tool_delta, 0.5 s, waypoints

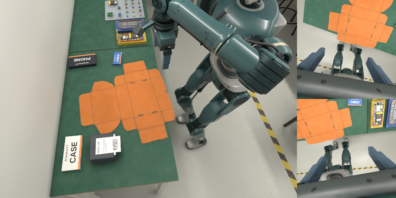R 10 485 812, 0 100 0, -24 0 97, 102. L 46 505 488, 0 100 0, -24 0 97, 101. Base. Camera 952, 0 86 51, 100 0 0

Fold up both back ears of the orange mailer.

R532499562500500500437 L525486560500500500437 B500500500
